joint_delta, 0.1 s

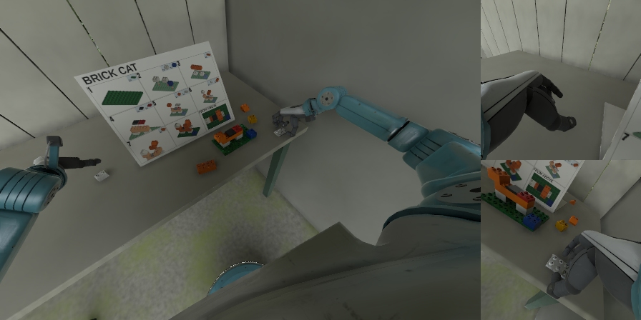R joints 37 63 -27 89 81 -52 -3, 551 -393 10, -6 22 -97, 97 24 0, 27, tips 16 18 106, 16 76 108, 6 44 74. L joints 43 41 -33 113 8 -79 114, 631 271 97, 59 -37 -72, -51 -86 2, 34, tips 15 -13 124, 15 -80 125, 7 -44 74. Torso joints 194. Base. Camera 184 -31 486, 53 -25 -81, -43 -90 0

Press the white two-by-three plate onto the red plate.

R491496495513462521547501t500500500i500501500m500500500 L500500500500500500500501t501500500i500499500m500500500 B500500500
